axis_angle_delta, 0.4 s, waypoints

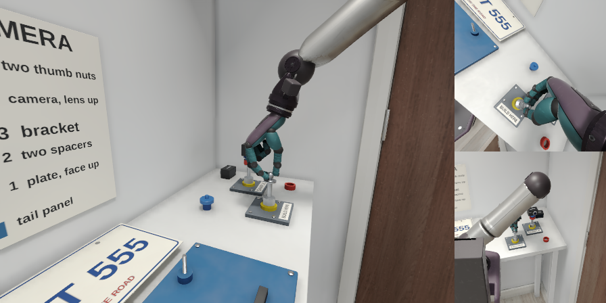R 434 -178 101, -29 -12 -95, 87 38 -31, 8, tips 14 35 124, 23 58 125, 6 58 125, -10 42 57, -22 42 51. Base. Camera 241 272 259, 56 -80 -22, -82 -58 1

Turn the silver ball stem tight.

position: 0.1 -0.2 0.2; rotation: 0.00 0.00 -1.00 51.4; gripper: 0.0; thumb: 0.3 1.6 -0.6; index: -0.2 -0.8 -0.3; middle: 0.0 -0.7 -0.3; ring: 0.0 0.0 0.0; little: 0.1 -0.1 0.0
base: -0.1 0.0 0.0
